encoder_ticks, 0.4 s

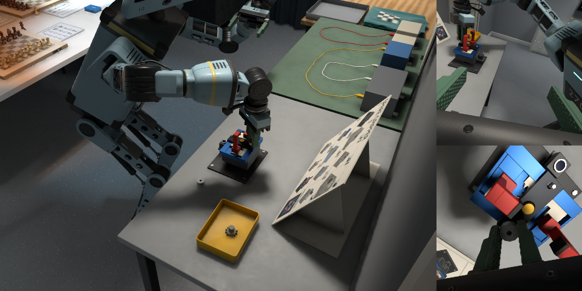R joints -16 130 45 86 -64 82 -11, 556 -393 109, 0 0 -100, -58 82 0, 22. L joints 91 23 -20 102 -62 86 -30, 462 67 261, -27 -94 -21, -96 27 4, 110. Torso joints 325. Base. Camera 610 -1293 870, -13 74 -66, 98 18 0
1867,3528,2564,3024,1323,2983,1919,22,3079,2311,1818,3205,1343,3021,1707,110,325,0,0,2048

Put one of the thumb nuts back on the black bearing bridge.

1903,3559,2492,3021,1366,2946,2491,14,3080,2310,1818,3203,1343,3021,1707,110,324,0,0,2048
